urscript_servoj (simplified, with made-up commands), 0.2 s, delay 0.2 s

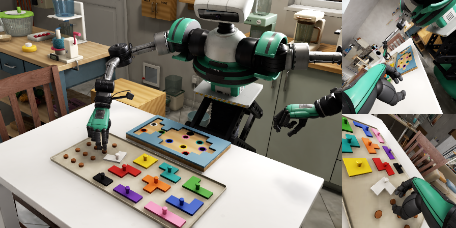R joints 75 55 -70 93 69 -51 10, 615 -216 44, 0 0 -100, 89 46 0, 26, tips 15 26 124, 24 67 126, 7 68 125, -10 40 66, -22 39 59. L joints 86 115 -81 116 148 -75 -90, 322 365 164, 6 -28 -96, -18 94 -28, 26, tips 15 -26 124, 23 -67 125, 6 -67 125, -10 -40 67, -21 -39 60. Torso joints 175. Base. Camera 1394 571 737, -75 -47 -46, -55 84 3
right: servoj([1.3102, 0.9576, -1.2210, 1.6168, 1.1976, -0.8963, 0.1725])
right: rq_move(185)
right: set_thumb([0.015, 0.026, 0.124])
right: set_index([0.024, 0.067, 0.126])
right: set_middle([0.007, 0.068, 0.125])
right: set_ring([-0.010, 0.040, 0.066])
right: set_little([-0.022, 0.039, 0.059])
left: servoj([1.5096, 1.9999, -1.4209, 2.0195, 2.5770, -1.3123, -1.5634])
left: rq_move(187)
left: set_thumb([0.015, -0.026, 0.124])
left: set_index([0.023, -0.067, 0.125])
left: set_middle([0.006, -0.067, 0.125])
left: set_ring([-0.010, -0.040, 0.067])
left: set_little([-0.021, -0.039, 0.060])
set_torso([0.175])
set_base([0.000, 0.000, 0.0000])

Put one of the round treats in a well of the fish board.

right: servoj([1.3017, 0.9555, -1.2232, 1.6151, 1.1880, -0.8875, 0.1769])
right: set_index([0.023, 0.067, 0.126])
right: set_little([-0.021, 0.039, 0.059])
left: rq_move(186)
left: set_middle([0.006, -0.068, 0.125])
set_base([0.000, 0.000, 0.0003])
